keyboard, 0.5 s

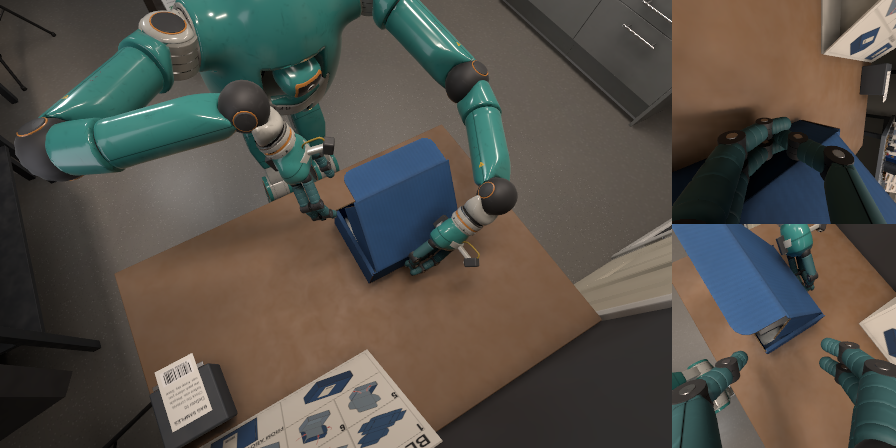R -8 586 323, 50 86 -11, -5 -9 -99, 80, tips 0 -49 146, 12 48 146, -12 48 146. L 184 750 223, -56 74 -38, -71 -66 -23, 0, tips 0 -2 139, 12 -1 144, -12 -1 144. Base. Camera 808, 1 92 40, 100 -1 0

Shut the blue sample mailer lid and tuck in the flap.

R> d47 r9 w14 k11 q11 j12 L> thumb 0 28 19 index 0 -25 16 middle 0 -25 16
